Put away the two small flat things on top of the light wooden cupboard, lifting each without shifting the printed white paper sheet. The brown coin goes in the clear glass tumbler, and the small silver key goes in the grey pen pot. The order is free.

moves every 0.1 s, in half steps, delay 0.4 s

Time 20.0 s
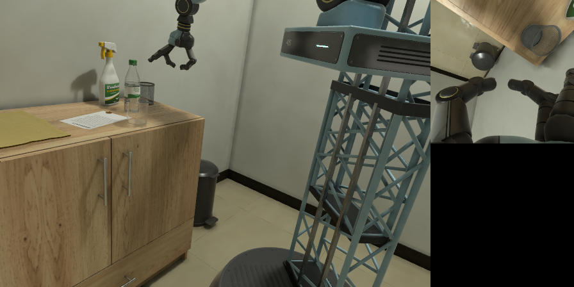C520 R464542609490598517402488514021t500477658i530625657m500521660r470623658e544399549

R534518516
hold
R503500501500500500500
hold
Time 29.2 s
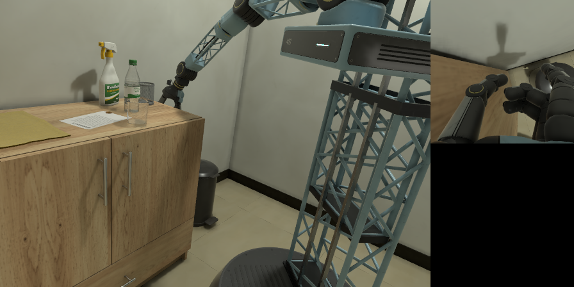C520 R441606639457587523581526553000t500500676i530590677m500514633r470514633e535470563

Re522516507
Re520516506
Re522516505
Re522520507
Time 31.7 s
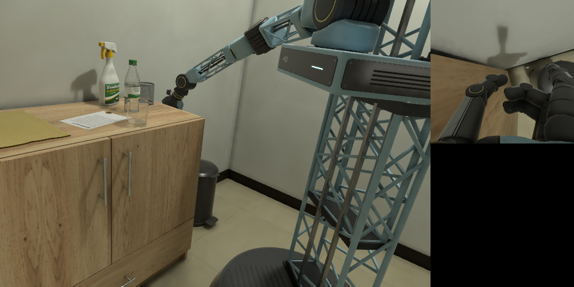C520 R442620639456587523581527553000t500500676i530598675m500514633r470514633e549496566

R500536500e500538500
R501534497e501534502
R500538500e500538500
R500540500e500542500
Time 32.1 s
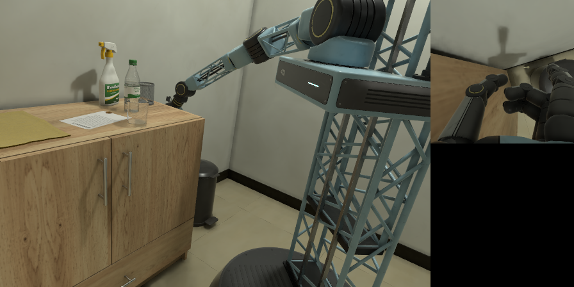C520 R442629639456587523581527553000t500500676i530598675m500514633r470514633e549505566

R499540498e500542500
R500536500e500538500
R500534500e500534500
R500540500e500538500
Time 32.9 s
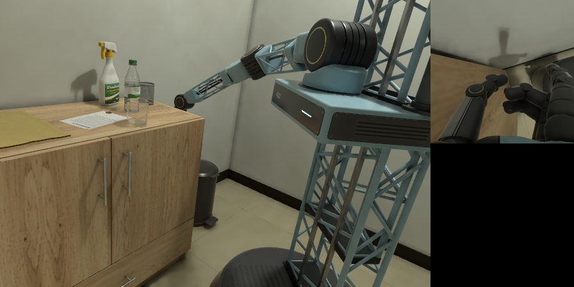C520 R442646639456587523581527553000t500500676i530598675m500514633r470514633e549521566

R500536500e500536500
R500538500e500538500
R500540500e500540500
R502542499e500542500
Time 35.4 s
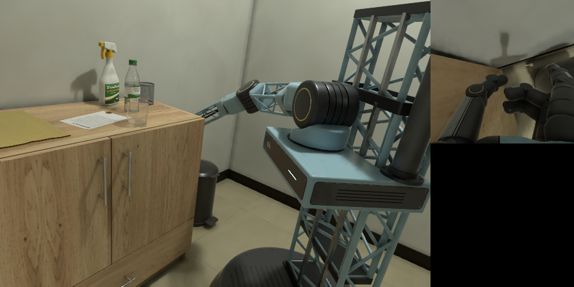C520 R442682639456587523581527553000t500500676i530598675m500514633r470514633e550557567

R500550500e496550498
R500550500e496548498
R500544500e499544498
R500538500e500540500
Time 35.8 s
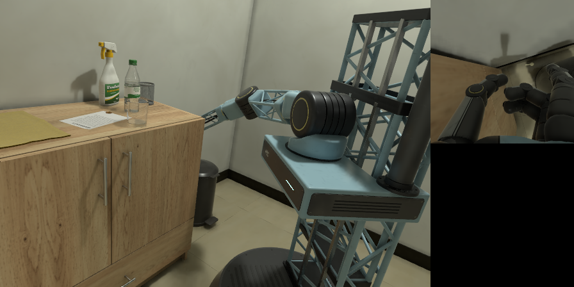C520 R442689639456587523581527553000t500500676i530598675m500514633r470514633e550564567

R500536500e500536500
R500534500e500534500
R500534500e500534500
R500536500e500536500
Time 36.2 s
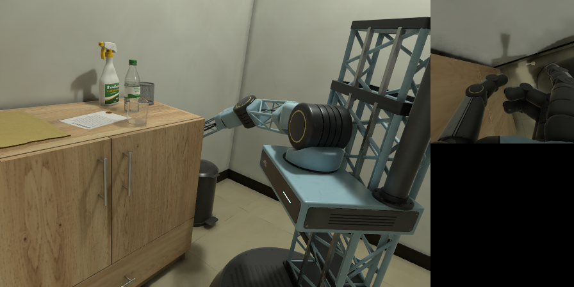C520 R442701639456587523581527553000t500500676i530598675m500514633r470514633e549576566

R500540500e500540500
R500540500e500540500
R500538500e500540500
R500536500e500538500
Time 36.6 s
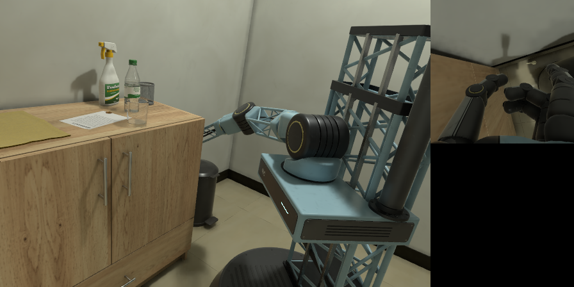C520 R442707639456587523581527553000t500500676i530598675m500514633r470514633e549582566

R500536500e500536500
R500536500e500536500
R500536500e500538500
R500536500e500536500
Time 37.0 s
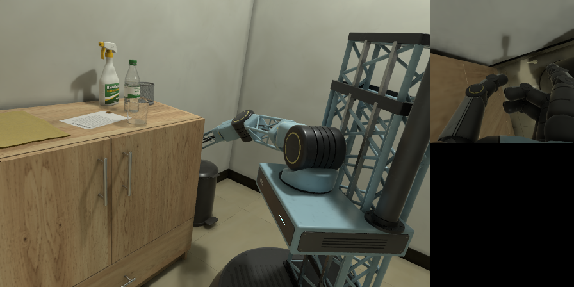C520 R442716639456587523581527553000t500500676i530598675m500514633r470514633e549590566

R500538500e500536500
R499540498e500542500
R499538498e500540500
R500536500e500536500
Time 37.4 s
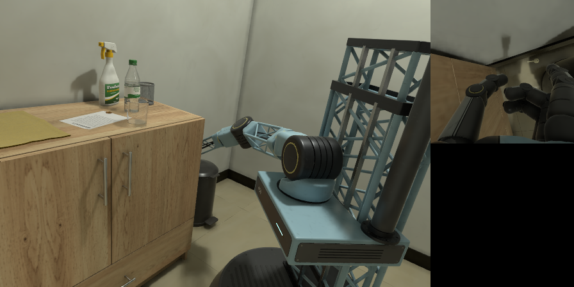C520 R442724639456587523581527553000t500500676i530598675m500514633r470514633e549598566

R500536500e500536500
R500538500e500538500
R500538500e500538500
R500538500e500538500
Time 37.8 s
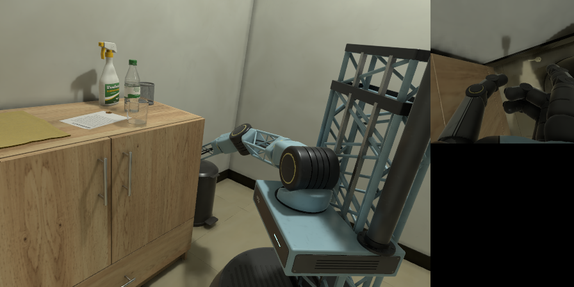C520 R442732639456587523581527553000t500500676i530598675m500514633r470514633e549607566

R500540500e500540500
R500540500e500542500
R500538500e500540500
R500534500e500534500
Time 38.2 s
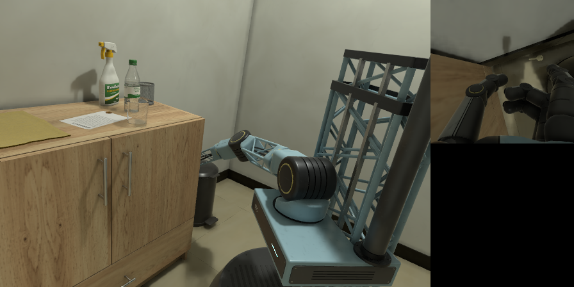C520 R442741639456587523581527553000t500500676i530598675m500514633r470514633e549617566

R500536500e500536500
R500536500e500536500
R500538500e500538500
R500540500e500540500
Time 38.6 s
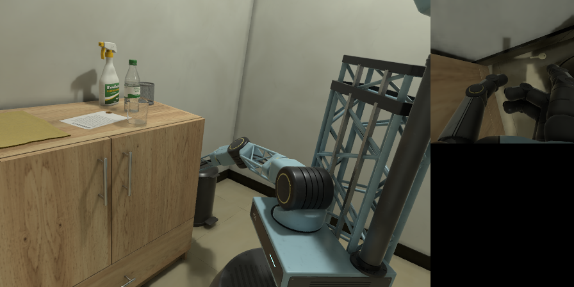C520 R442749639456587523581527553000t500500676i530598675m500514633r470514633e549623566

R500542500e500542500
R500540500e500542500
R500538500e500538500
R500534500e501534502
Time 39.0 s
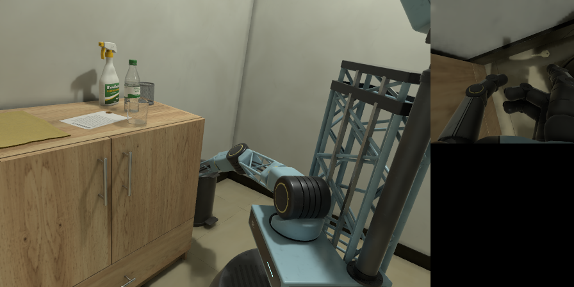C520 R442757639456587523581527553000t500500676i530598675m500514633r470514633e549631566

R500528500e505530504
R500520500e504522502
R500512500e498514501
R500506500e502508499
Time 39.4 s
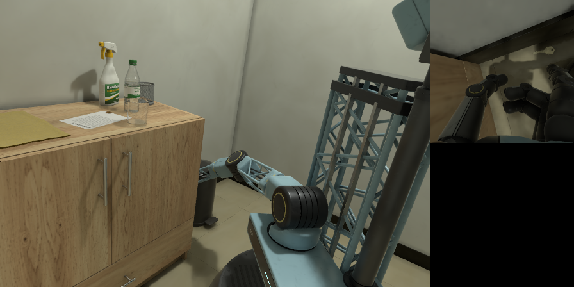C520 R442765639456587523581527553000t500500676i530598675m500514633r470514633e549640566

hold
hold
hold
R495506515503500501500
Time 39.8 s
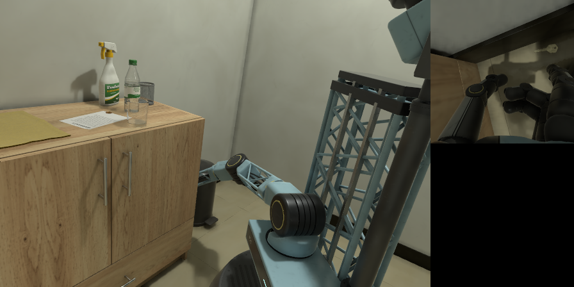C520 R442769639456587523581527553000t500500676i530598675m500514633r470514633e550644567

R490510528506502501500
R485516536508502502500
R484516542508502502500
R488520539508500502500
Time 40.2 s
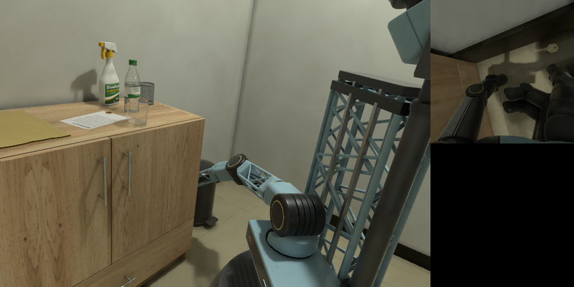C520 R442769640456587523581526553000t500500676i530598675m500514633r470514633e550645567

R489516534511502502500
R491516530512502504500
R492514520509502503500
R496510512
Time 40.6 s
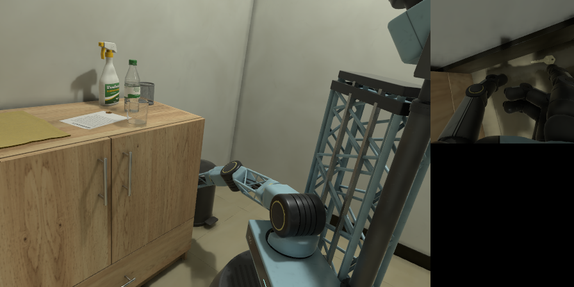C520 R438773648456585528581525553000t500500676i530598675m500514633r470514633e545653563

hold
hold
hold
R500500500
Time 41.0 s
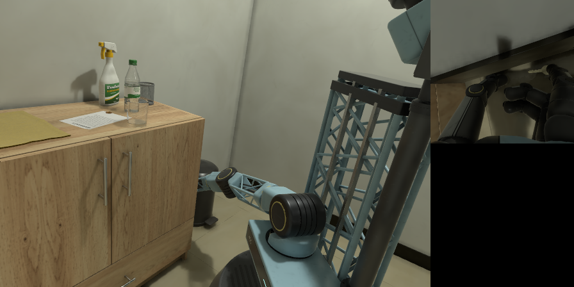C520 R437776653454582533581523554000t500500676i530598675m500514633r470514633e540660560

R500504500
R500510500
R500512500
R498508501
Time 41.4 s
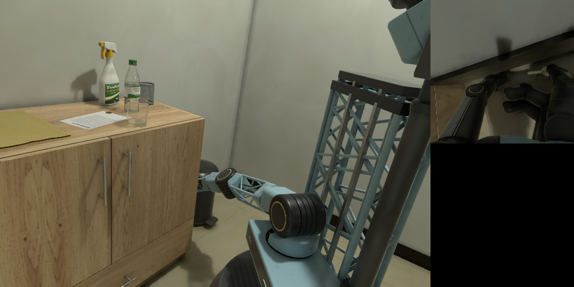C520 R437776653454582534581523554000t500500676i530598675m500514633r470514633e539661559

R498506501
R500506500
R500504500
R500504500
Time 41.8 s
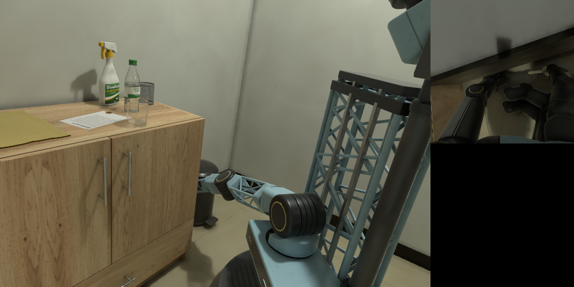C520 R437778653454582534581523554000t500500676i530598675m500514633r470514633e538663558

R500504500
R501504502
R501502502
R500504500
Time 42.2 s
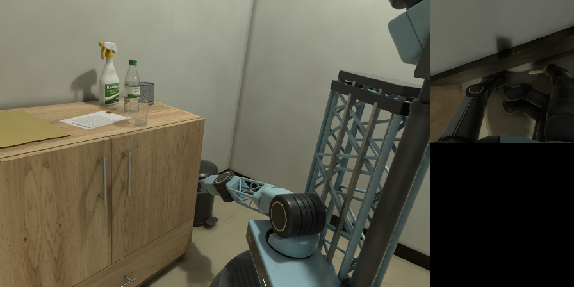C520 R436779653454582534581523554000t500500676i530598675m500514633r470514633e537664557

R500504500
R500504500
R500504500i500501500
R499506498
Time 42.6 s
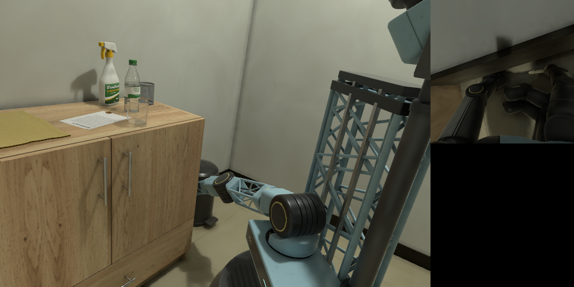C520 R437780654454582534581523554000t500500676i530598675m500514633r470514633e537666557

R500500500
hold
Ri500498501
hold
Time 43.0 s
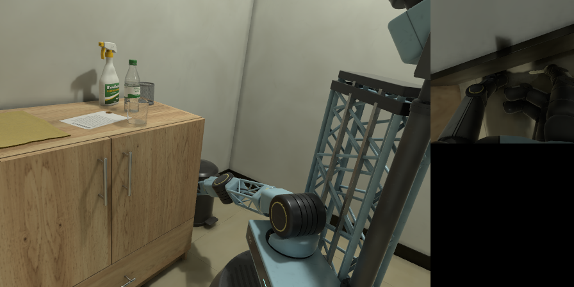C520 R437781654455582534581522554000t500500676i530599674m500514633r470514633e536666556

hold
Ri500498501
Ri500498500
R501500497i500499500
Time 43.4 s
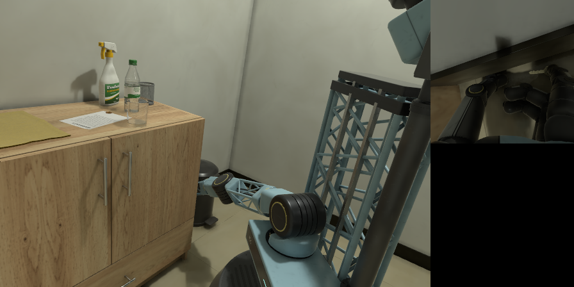C520 R437780654455582534581522554000t500500676i530599675m500514633r470514633e536666556

R501502497i500499500
R501502497
R502502492498498501500
R503500486497498502500i500500501
R503500483i500498502
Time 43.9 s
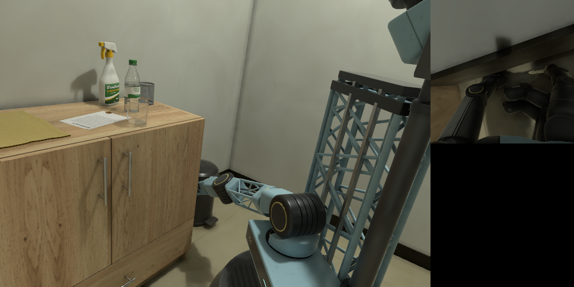C520 R437780654455582534581522554000t500500676i530598674m500514633r470514633e536666556

R506500480494500502500i500496503
R508500476493500500500i500495503
R507500471490500499500i500494503
R509498470490500499500i500499500
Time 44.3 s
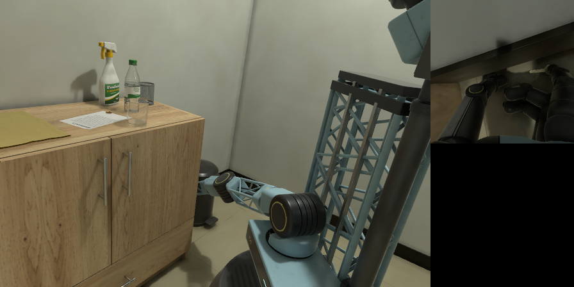C520 R437780652454582534580523555000t500500676i530600674m500514633r470514633e539664558

R511500469491500501500i500504497
R510496472491500501500i500505497
R511498473490498499500i500502498
R512498475490498499500i500498500
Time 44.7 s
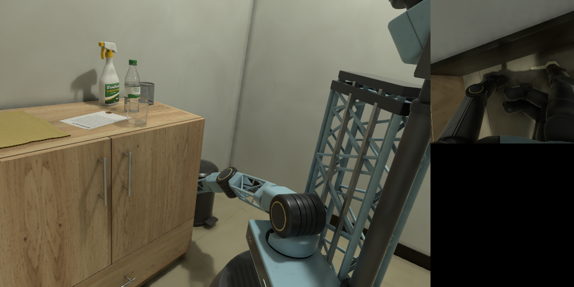C520 R438780648455583531581523554000t500500676i530598675m500514633r470514633e541659560

R510498479i500495502
R507500481494500502500i500494503
R504502488496500501500i500494504
R503502493i500495503
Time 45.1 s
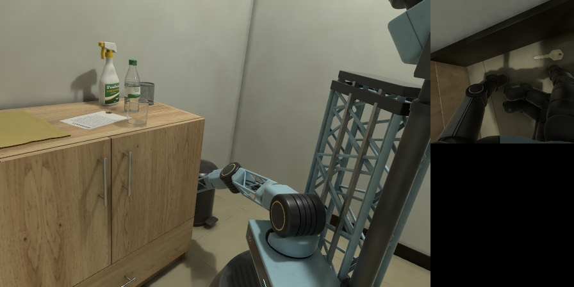C520 R440780642455585527580526554000t500500676i530601673m500514633r470514633e545655563

Ri500495503
hold
Ri500502500
Ri500513493
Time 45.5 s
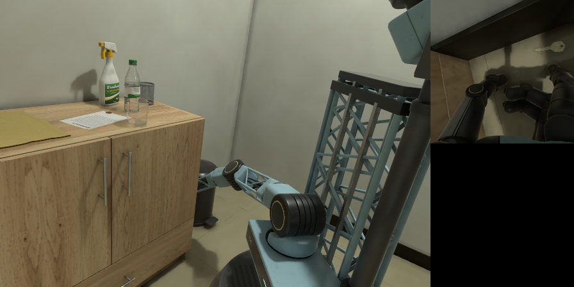C520 R442779638455586524580527553000t500500676i530598674m500514633r470514633e547651565

hold
Ri500513492
Ri500512491
hold
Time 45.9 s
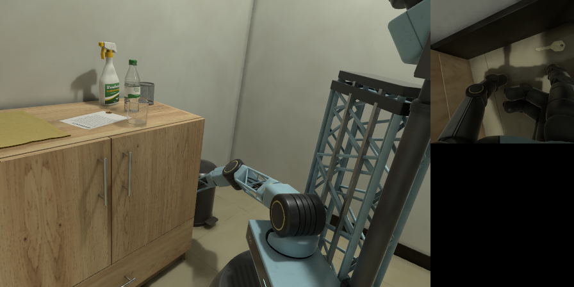C520 R442779638455586524580527553000t500500676i530599675m500514633r470514633e547651565

hold
Ri500505496
Ri500505496
hold
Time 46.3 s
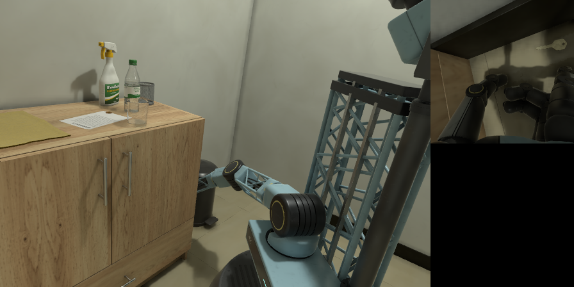C520 R442780638455586523580528553000t500500676i530615665m500514633r470514633e547652565

Ri500505496
hold
Ri500504496
Ri500504496
R498494504i500502498
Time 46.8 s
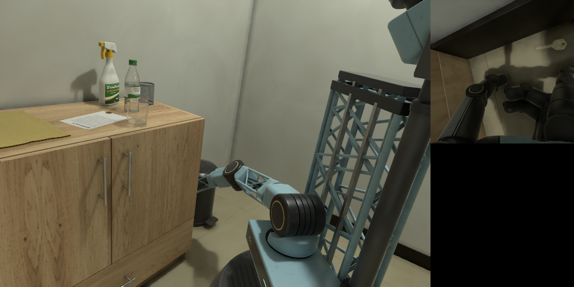C520 R442780638455586523580528553000t500500676i530618663m500514633r470514633e548652565

R493486507503498501500
R491482511
R488484510501498502500
R484488513501496502500
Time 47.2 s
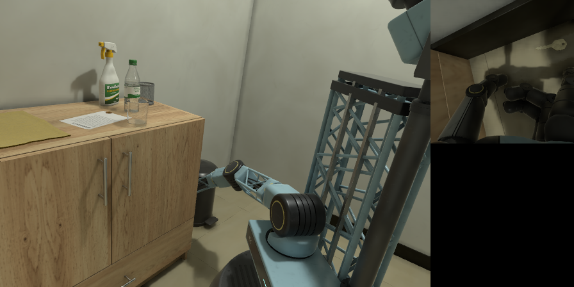C520 R442779638455586523580528553000t500500676i530623658m500514633r470514633e548652565

R481494515501496502500
R481498515502496503500
R483500514
R483500514502498503500
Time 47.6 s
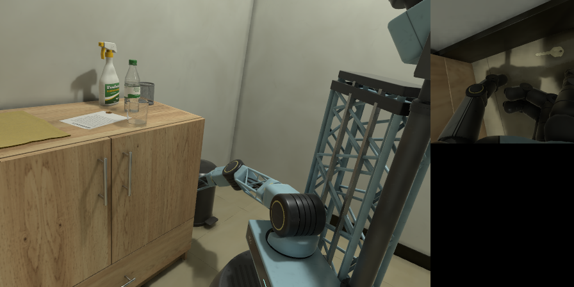C520 R440776640454586523579528554000t500500676i530624658m500514633r470514633e546653564

R484502513
R489502512501498502500
R489502509501498502500
R488504508
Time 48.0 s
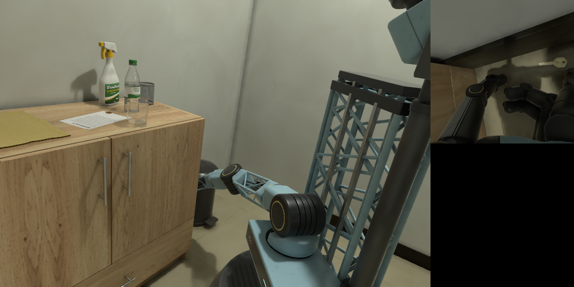C520 R436776643452585523577528557000t500500676i530623658m500514633r470514633e544657562

R490502507501498502500
hold
R499500503501500502500
hold
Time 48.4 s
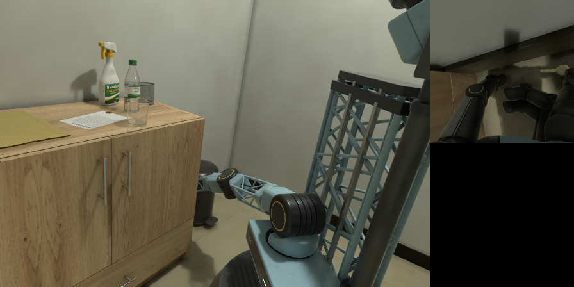C520 R433776645451584523576529558000t500500676i530623658m500514633r470514633e540662559

hold
hold
hold
R499500498
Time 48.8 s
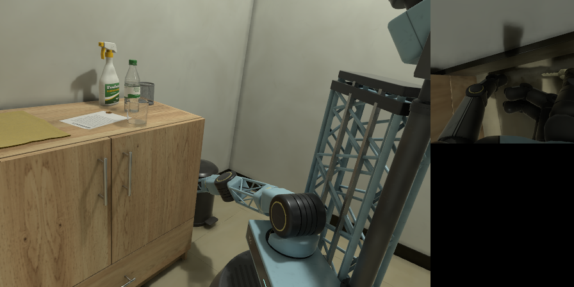C520 R432777646450583522575530559000t500500676i530623658m500514633r470514633e538664558

R499504498
R500510500
R500512500
R497508499
R500506500
R500506500
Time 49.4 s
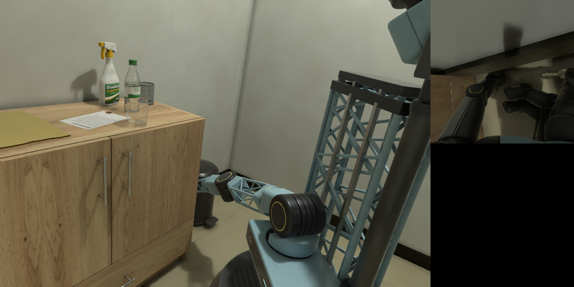C520 R432777646449583523575530559000t500500676i530623658m500514633r470514633e538665557

R501504502
R500504500
hold
R500504500
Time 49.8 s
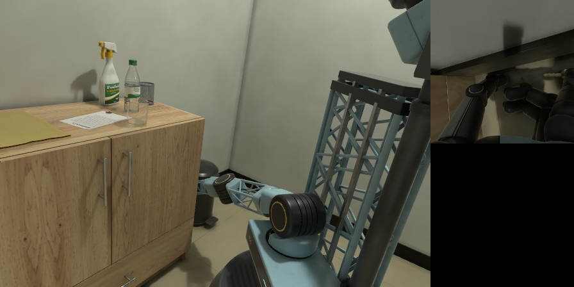C520 R432779646449583523575530559000t500500676i530623658m500514633r470514633e537667556

R498504501
hold
R499504498i500499501
R502506499i500497502
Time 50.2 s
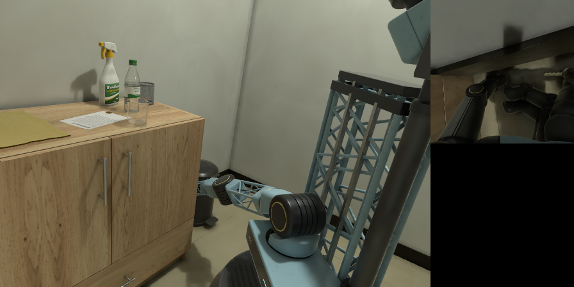C520 R432780646449583523575530559000t500500676i530624658m500514633r470514633e536668555

R500500500500500500500i500496503
Ri500496504
R499500498498500501500i500496504
Ri500497503
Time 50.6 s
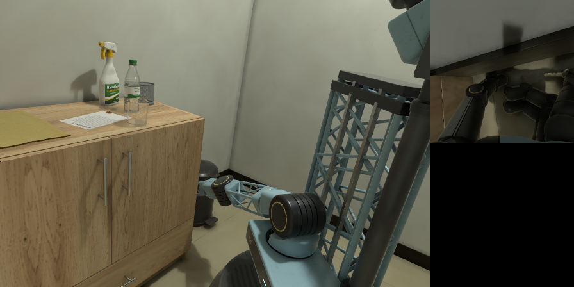C520 R432781647450583523575529559000t500500676i530624657m500514633r470514633e535669555

Ri500498502
Ri500502498
R502500499i500504496
R503500498497500502500
